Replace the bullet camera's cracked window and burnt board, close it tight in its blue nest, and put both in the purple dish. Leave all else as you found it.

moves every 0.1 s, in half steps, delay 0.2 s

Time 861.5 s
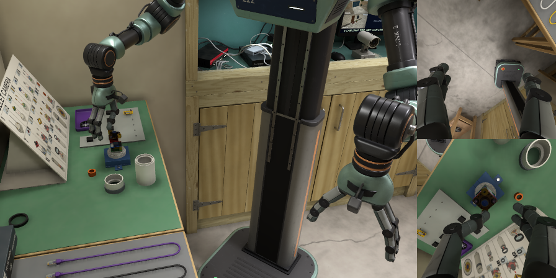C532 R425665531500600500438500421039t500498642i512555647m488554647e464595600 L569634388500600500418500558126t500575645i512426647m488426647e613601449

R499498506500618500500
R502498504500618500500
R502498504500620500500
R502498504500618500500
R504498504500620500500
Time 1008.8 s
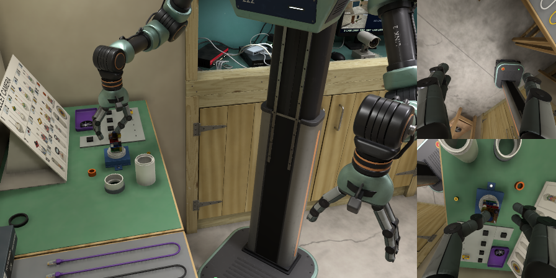C532 R433666526500600500408500460038t500499641i512554647m488554647e471601596 L569634388500600500418500558126t500575645i512426647m488426647e613601449

R498508500500458500500t500494504
R498508500500420498500t500492505
R500508498500398498500t500490506
R502510500500390498500t500488507
R504510500500390500500t500488507
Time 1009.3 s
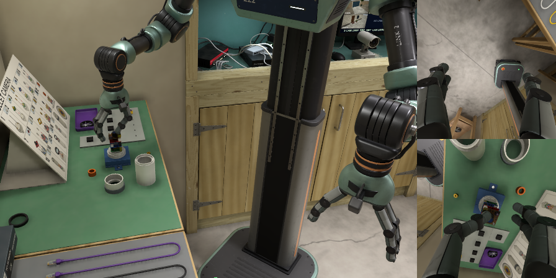C532 R433666526500600500428500430038t500499641i512554647m488554647e471602595 L569634388500600500418500558126t500575645i512426647m488426647e613601448

R506512503500392500500
R506514505500394498500
R505514507500392498500t500490505
R505514509500392498500t500491504
R505514509502390498500t500492503
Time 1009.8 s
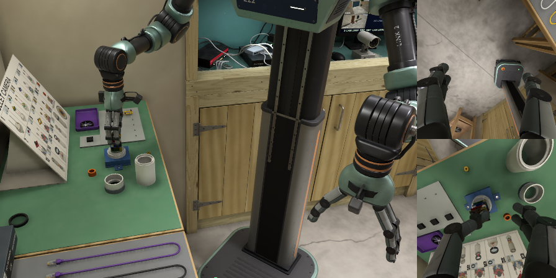C532 R434665525500600500514500401040t500497643i512554647m488554647e471602595 L570634387500600500418500558126t500575645i512426647m488426647e613601449

R503514508502392500500t500493503
R503512508500392500500t500493503
R501512508500392498500
R501512508500390498500
R501510508500394498500t500492505
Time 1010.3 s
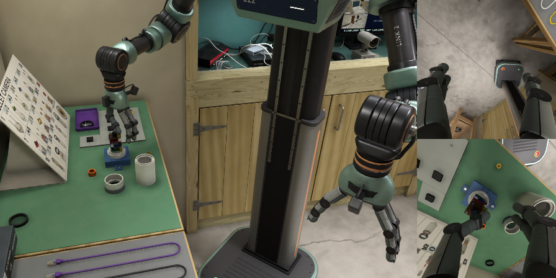C532 R435666526499600500589500454039t500498642i512554647m488554647e472602596 L570634387500600500418500558126t500575645i512426647m488426647e613601448

R501508508500398500500t500491506
R499498508502434500500
R500488504502470500500t500490506
R501484492t500491505
R506482479t500498501
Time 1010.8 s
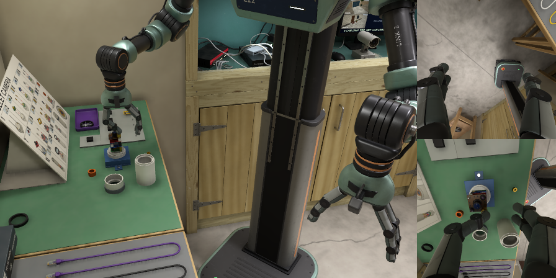C532 R435665527500600500596500527041t500495644i512554647m488554647e471601597 L570634387500600500418500558126t500575645i512426647m488426647e613601448

R511486469t500506496
R514492467t500508495
R510498479t500507496
R505500492
Rt500502499
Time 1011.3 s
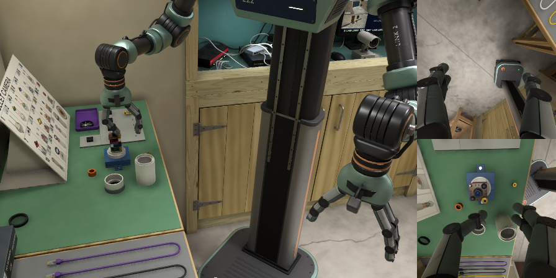C532 R437662520500600500596500529041t500495643i512554647m488554647e474606590 L569634387500600500418500558126t500575645i512426647m488426647e613601449

hold
hold
hold
hold
R496504504500504496500t500477500i500492500m500492500
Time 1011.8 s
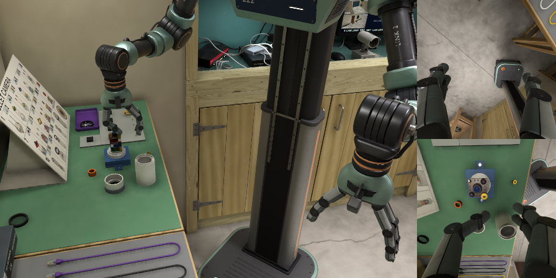C532 R437662520500600500596500529039t500498642i512554647m488554647e474606590 L569633388500600500418500558126t500575645i512426647m488426647e613601449

R489508505501508494500t500473494i500488498m500488498
R491506505t500473487i500488496m500488496
R498502504500502498500t500486488i500488489m500488489
Rt500496493i500487486m500487486
Rt500501497i500489488m500489488
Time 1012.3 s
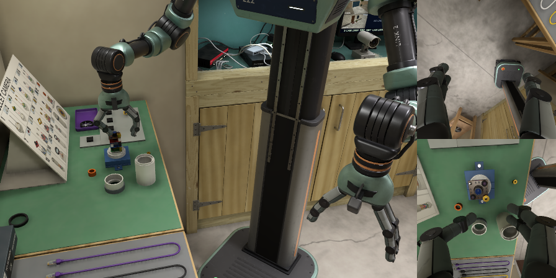C532 R435664520503600501597497525052t500470632i512540642m488540642e473605589 L569634387500600500418500558126t500575645i512426647m488426647e613601449

Ri500490494m500490494
Ri500491498m500490498
Rt500501500i500487499m500487499
Rt500504501m500489500
Rt500508501i500495500m500495500
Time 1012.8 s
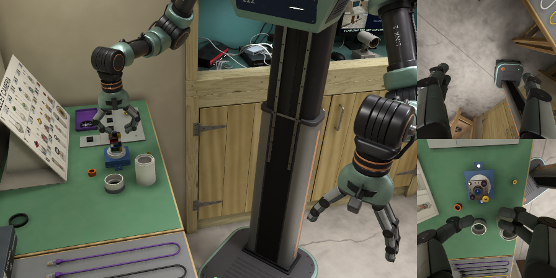C532 R435664520503600501597497525034t500472629i512523631m488523631e473605589 L569634387500600500418500558126t500575645i512426647m488426647e613601449

Rt500508500m500499500
Rt500505498i500496499m500496498
Rt500500499i500498500m500498500
Rt500503500
Rt500503499i500497499m500498499
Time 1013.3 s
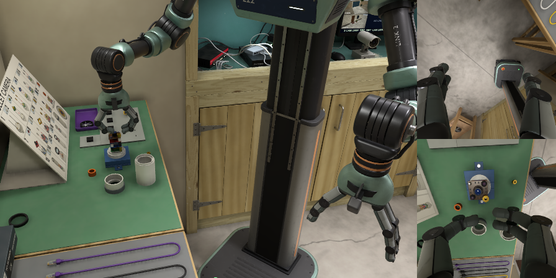C532 R435664520503600501597497525018t500480629i512516630m488515630e473605589 L569634387500600500418500558126t500575645i512426647m488426647e613601449

Rt500511495i500491496m500492496
Rt500502500i500499500m500499500
R500500504t500500502i500503502m500502502
R497508512i500505502
R495516524i500503501m500503501
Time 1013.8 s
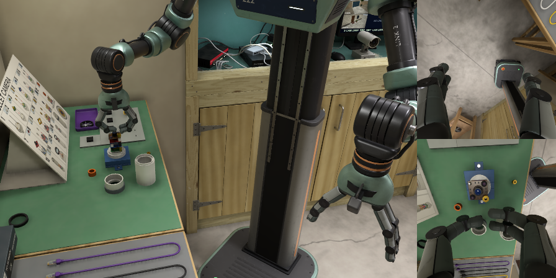C532 R435664520503600501597497525010t500485628i512512630m488513630e473605589 L569634387500600500418500558126t500575645i512426647m488426647e613601449

R495522526
R496524522
R499524512
R502522504
R502514500
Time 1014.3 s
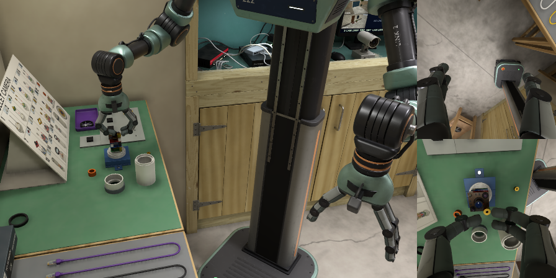C532 R434670525503600501597497525014t500484630i512515631m488515631e473604593 L569633388500600500418500558126t500575645i512426647m488426647e613601449

hold
hold
hold
Rt500506500i500495500m500495500
hold
Ri500495500m500495500
